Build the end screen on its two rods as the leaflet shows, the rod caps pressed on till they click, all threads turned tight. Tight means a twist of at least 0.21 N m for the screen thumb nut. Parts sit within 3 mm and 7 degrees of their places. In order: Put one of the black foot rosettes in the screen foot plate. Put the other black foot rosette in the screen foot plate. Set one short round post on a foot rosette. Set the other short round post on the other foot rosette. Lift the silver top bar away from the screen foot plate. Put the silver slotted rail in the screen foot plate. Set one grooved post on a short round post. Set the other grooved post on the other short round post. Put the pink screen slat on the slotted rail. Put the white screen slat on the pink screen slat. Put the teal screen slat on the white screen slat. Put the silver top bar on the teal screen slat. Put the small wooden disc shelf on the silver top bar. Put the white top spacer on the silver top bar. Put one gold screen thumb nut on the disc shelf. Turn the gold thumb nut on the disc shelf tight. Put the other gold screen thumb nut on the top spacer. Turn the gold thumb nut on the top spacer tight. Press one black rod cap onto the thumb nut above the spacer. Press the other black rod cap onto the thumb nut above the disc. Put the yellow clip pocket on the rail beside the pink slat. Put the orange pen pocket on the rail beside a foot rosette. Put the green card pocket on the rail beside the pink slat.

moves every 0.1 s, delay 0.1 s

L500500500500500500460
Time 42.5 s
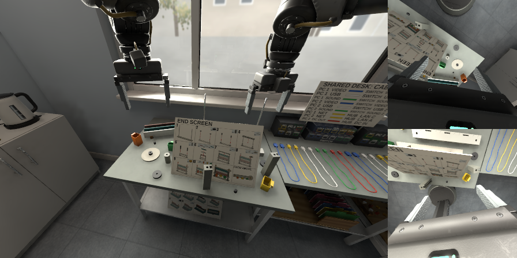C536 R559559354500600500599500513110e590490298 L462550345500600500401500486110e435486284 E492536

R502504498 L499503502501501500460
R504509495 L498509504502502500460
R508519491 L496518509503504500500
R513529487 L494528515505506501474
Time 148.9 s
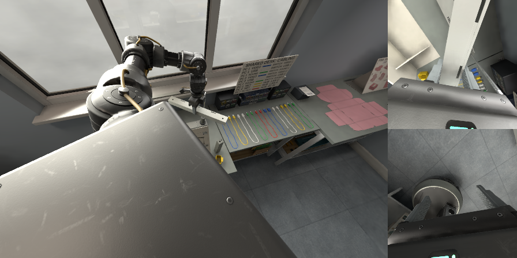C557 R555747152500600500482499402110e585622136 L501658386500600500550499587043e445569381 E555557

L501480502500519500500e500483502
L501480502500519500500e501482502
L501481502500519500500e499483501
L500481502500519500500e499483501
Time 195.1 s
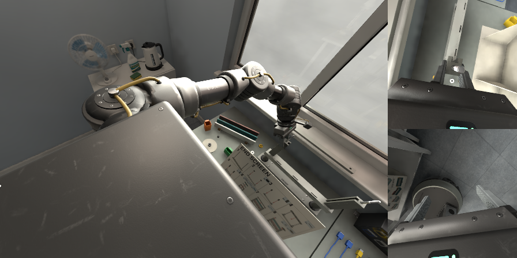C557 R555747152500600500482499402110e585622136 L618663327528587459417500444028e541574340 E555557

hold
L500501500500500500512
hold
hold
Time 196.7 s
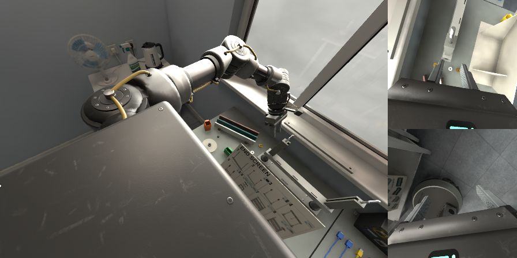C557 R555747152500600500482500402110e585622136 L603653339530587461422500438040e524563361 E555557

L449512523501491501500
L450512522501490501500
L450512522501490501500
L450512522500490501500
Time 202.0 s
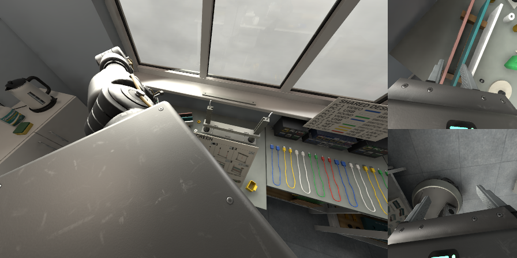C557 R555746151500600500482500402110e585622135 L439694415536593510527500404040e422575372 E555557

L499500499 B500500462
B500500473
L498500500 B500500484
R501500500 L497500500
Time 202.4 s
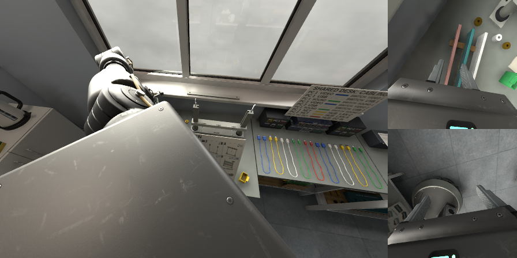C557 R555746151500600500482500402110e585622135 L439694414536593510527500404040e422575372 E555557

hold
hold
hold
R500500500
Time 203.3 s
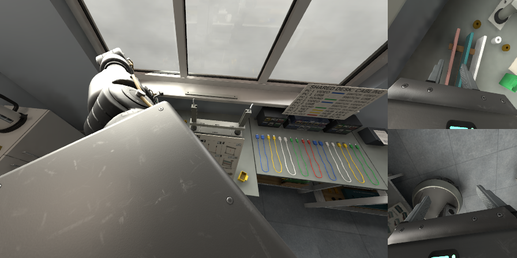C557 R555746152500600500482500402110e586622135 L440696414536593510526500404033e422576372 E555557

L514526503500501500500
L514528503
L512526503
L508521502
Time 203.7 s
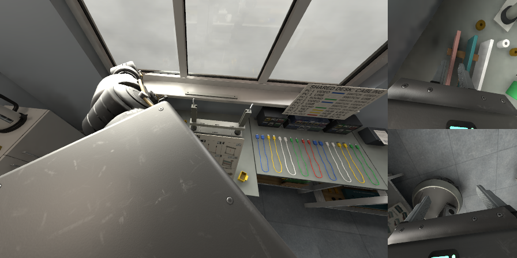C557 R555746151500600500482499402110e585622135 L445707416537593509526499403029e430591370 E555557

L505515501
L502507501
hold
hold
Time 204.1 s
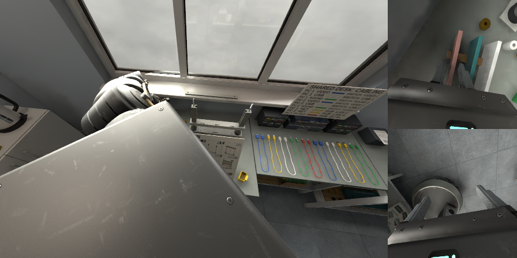C557 R555746151500600500482500402110e585622135 L447711416537593509526499403029e432597368 E555557

hold
L500500500500500500471
hold
hold
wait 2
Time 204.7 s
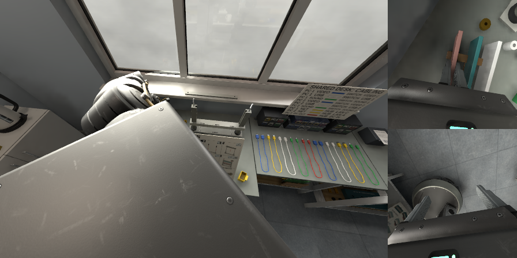C557 R555746151500600500482500402110e586622135 L447711416537593509526499403008e433597368 E555557

hold
L500496500
L500489500
L500480500
L502471500
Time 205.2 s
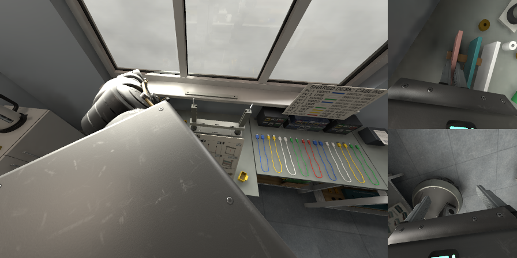C557 R555746151500600500482499402110e586622135 L447710416537593509526500403008e432594369 E555557

L508464501500501501500
L518459501500503501500
L530458501500504500500
L539462502499504500500
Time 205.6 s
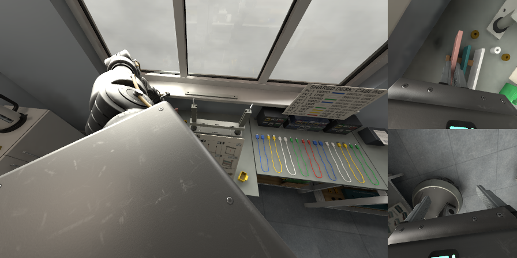C557 R555746151500600500482500402110e586622135 L451696417536593509524500403008e427577374 E555557

L544466503499504500500
L547468503500505501500
L548470502500505501500
L549472500499505500500
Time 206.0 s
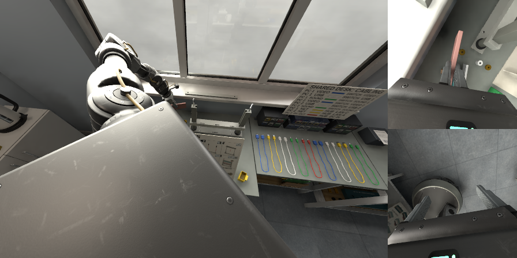C557 R555746151500600500482499402110e586622135 L471679418536593507517500401008e426565376 E555557

L549473499499505500500
L549474499500505501500
L550474497500505501500
L550475496500505500500
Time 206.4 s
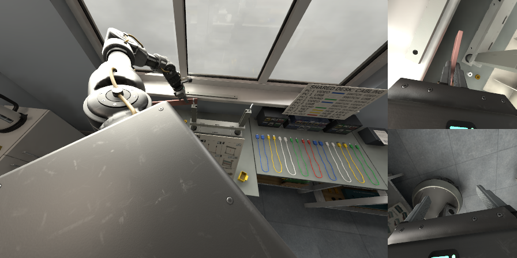C557 R555746151500600500482499402110e586622135 L489669417536593504511500401008e431564378 E555557

L550476493500505500500
L549477491500505501500
L549478489500505501500
L550479487500505500500
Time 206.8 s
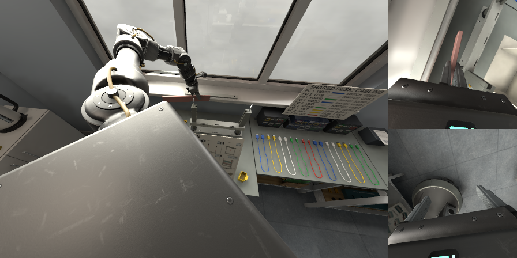C557 R555746151500600500482499402110e586622135 L510659414536593501504500400008e442562381 E555557

L550480484500505500500
L549481482500505501500
L549482481500504501500
L550483479500504500500
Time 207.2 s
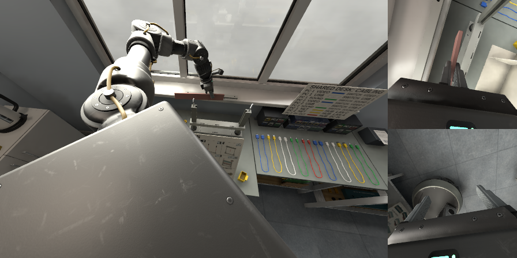C557 R555746151500600500482499402110e585622135 L531650408535594499496500400008e456559383 E555557

L549483477500504500500
L546485476500504500500
L543487476500504500500
L536491476500504500500
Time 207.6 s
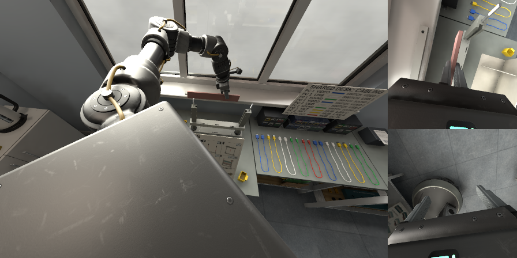C557 R555746151500600500482499402110e585622135 L551643398535594497490500400008e471557383 E555557

L524496478
L510503480
L500507482e500501500
L496508484
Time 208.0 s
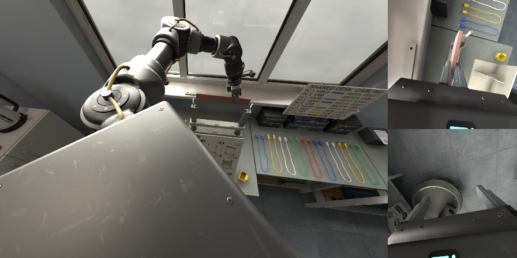C557 R555747152500600500482500402110e585622135 L562642389535594496487500401008e480557382 E555557

L497507488
L499508493
L500507497
L500504500
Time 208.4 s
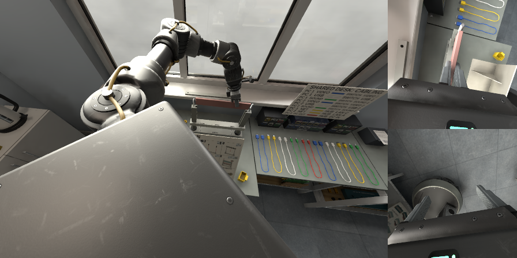C557 R555747152500600500482500402110e585622136 L561645384535594495487500401008e480558382 E555557

hold
hold
hold
L499502500
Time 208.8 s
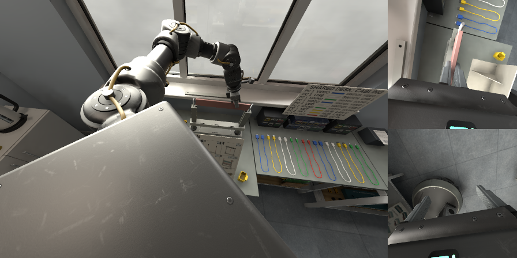C557 R555747151500600500482500402110e585622135 L561647384535594495487500401008e480559382 E555557

L498504501
L498505501
L499505500
L501505500
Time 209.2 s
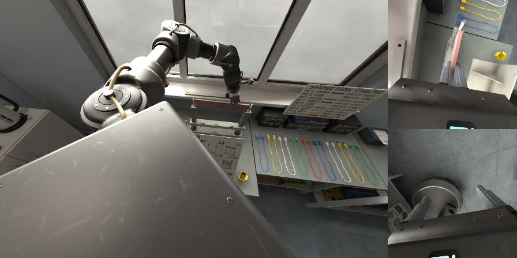C557 R555747152500600500482500402110e585622136 L561648384535594495487500401008e479560382 E555557

L502504500
L502503499
L501504499
L500504500
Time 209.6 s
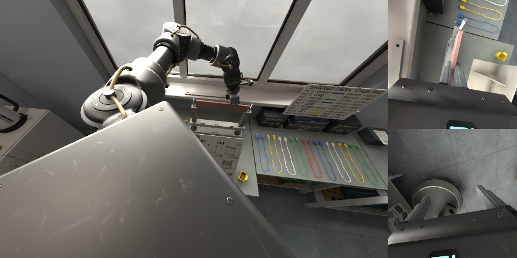C557 R555747152500600500482500402110e585622136 L561650384535594495487500401008e480561382 E555557

L500505500
L500505500
L500505500
hold
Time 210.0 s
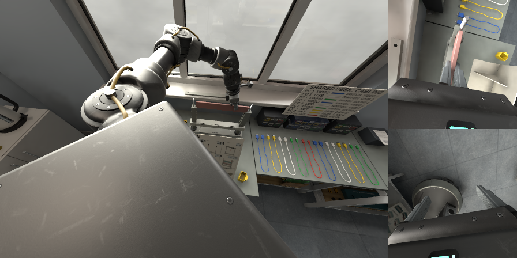C557 R555747151500600500482500402110e585622135 L562652384535594495487500401008e481562382 E555557

hold
hold
L499505500
L498511500500500499500
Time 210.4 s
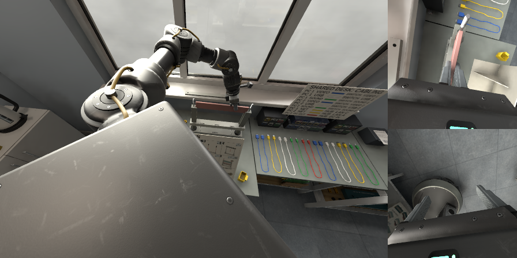C557 R555747152500600500482500402110e585622136 L561653384535594495487500401008e481563382 E555557

L498517500500500498500
L499521500500500498500
L499526500
L500530500500500499500
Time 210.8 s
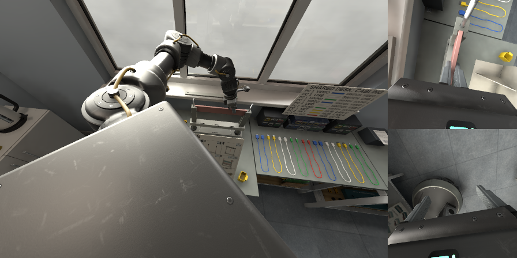C557 R555747151500600500482500402110e585622135 L561661384537593495487500401008e480567381 E555557

L500532500
L500532500
L500532500
L500531500
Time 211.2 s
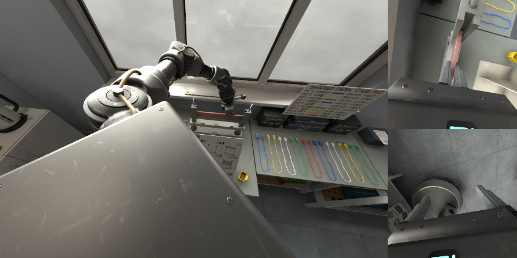C557 R555747152500600500482500402110e585622136 L561675384538593495487500401008e483575380 E555557

L500525500
L500518500
L499513500
L499509500
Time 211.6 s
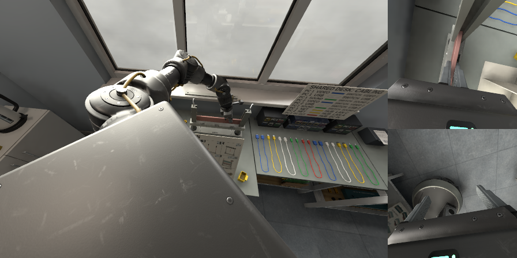C557 R555747151500600500482500402110e585622136 L561685384538593495487500401008e486583377 E555557

L500504500
hold
hold
hold
L500500500500500500532
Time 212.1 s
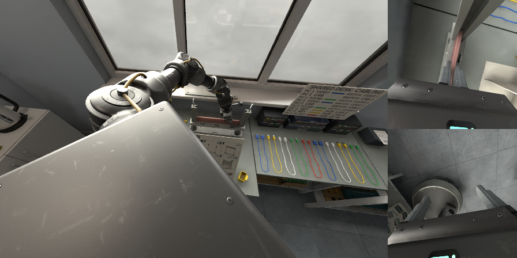C557 R555747151500600500482500402110e585622136 L561686384538593495487500401008e487584376 E555557

hold
hold
hold
hold
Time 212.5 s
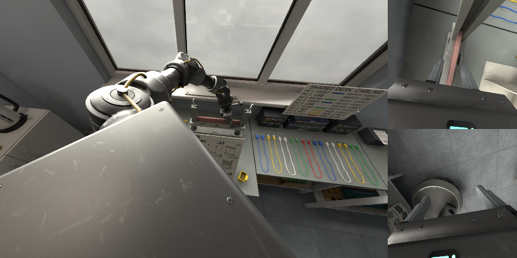C557 R555747152500600500482500402110e585622136 L561686384538593495487500401040e487584376 E555557

hold
L498496500
L496491500
L492482501
L487472501500499500500
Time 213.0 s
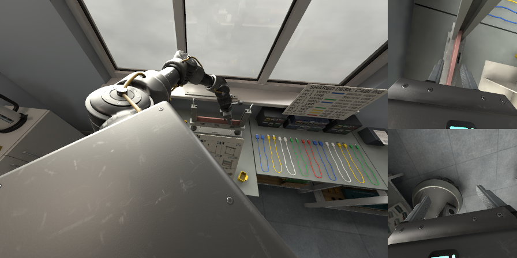C557 R555747151500600500482499402110e585622135 L559683384537593495487500401040e484581378 E555557

L478466500500497500500e471475512
L467467495500496500500e460475511
L458474489499496500500e453481508
L453484485499496500500e452487504
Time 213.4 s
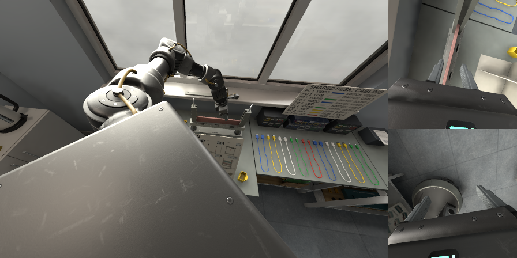C557 R555747151500600500482500402110e585622135 L549671383538593497491501400040e473573382 E555557

L451493483499496500500
L450498482500495500500
L450501484500495500500
L449502487500495500500
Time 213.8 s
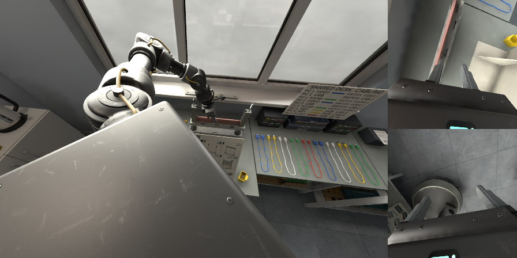C557 R555747151500600500482500402110e585622135 L528667376538592500498501400040e452569382 E555557

L449505490499495501500
L452507494499496500500
L452509498500496500500
L450510502500495500500
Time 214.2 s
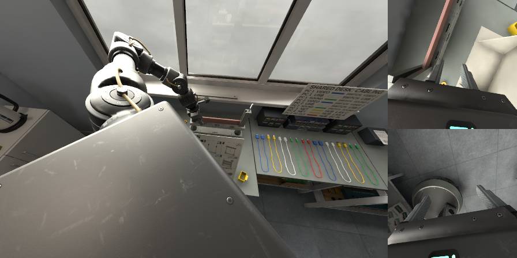C557 R555747151500600500482500402110e585622135 L504670373538593502506500400040e429566377 E555557

L450512505500495500500
L450514509500495500500
L450515512500495500500
L450516515500495500500
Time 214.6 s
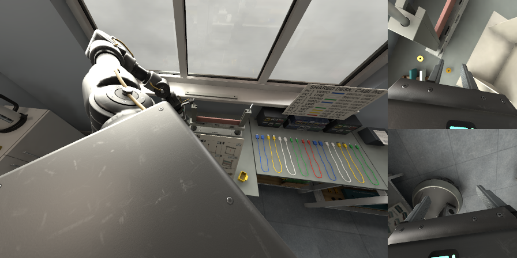C557 R555747152500600500482500402110e585622136 L486675376537593505512500401040e419564373 E555557

L452517517500495500500
L452518519500495500500
L453519521500495500500
L454520522500496500500
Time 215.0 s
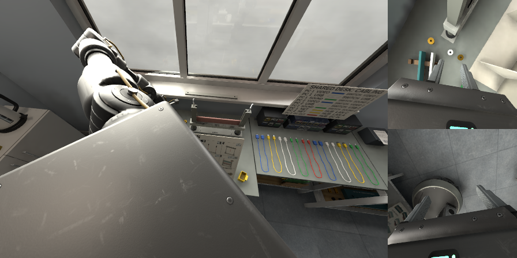C557 R555747152500600500482500402110e585622136 L465682383537593507520500402040e413562369 E555557

L459520521500496500500
L465519519500496500500
L474517515
L484514510500499501500
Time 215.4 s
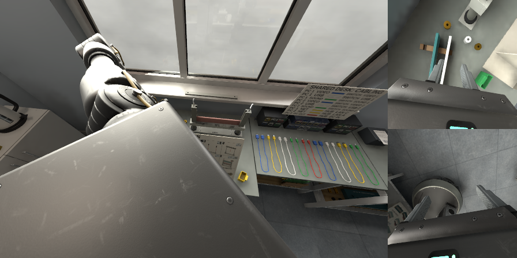C557 R555747151500600500482500402110e586622135 L449691392537593509525499403040e414565369 E555557

L492510506
L497504503501499500500
hold
L500500499
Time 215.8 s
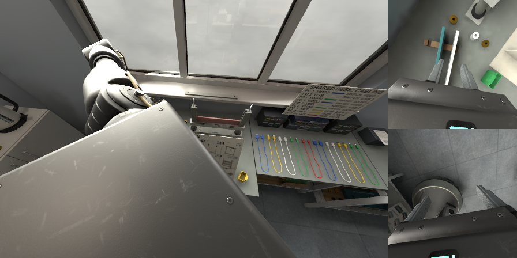C557 R555747151500600500482499402110e585622135 L445694394536593510526500403040e416568370 E555557

hold
L502503500500500500489
L504508501
L507516502
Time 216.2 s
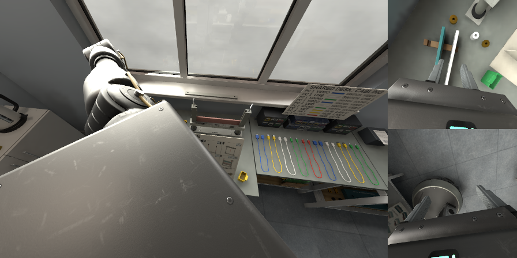C557 R555747152500600500482500402110e585622136 L446695394536593510526500403036e416569370 E555557

L509525503
L511529503
L511528503
L509522502
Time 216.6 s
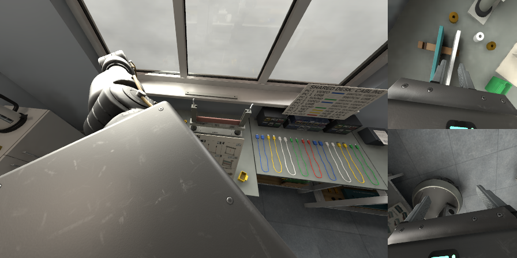C557 R555747151500600500482499402110e585622135 L450705395537593510526500403029e423578371 E555557

L507516501
L505510501
hold
hold
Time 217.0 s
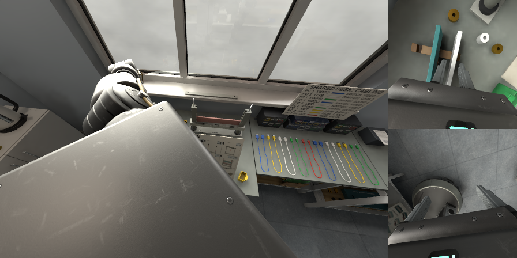C557 R555747152500600500482500402110e585622136 L452712396537593510526500403029e428586371 E555557

hold
L500500500500500500471
hold
hold
hold
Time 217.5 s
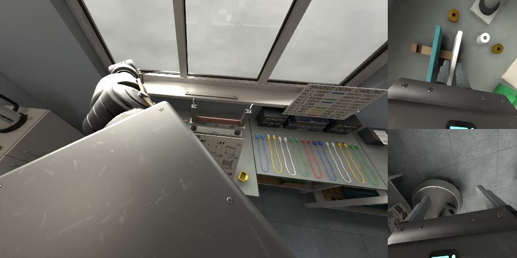C557 R555747152500600500482500402110e585622135 L453712396536593510526500403011e428586371 E555557

hold
hold
L499496500
L499490500
L500481500
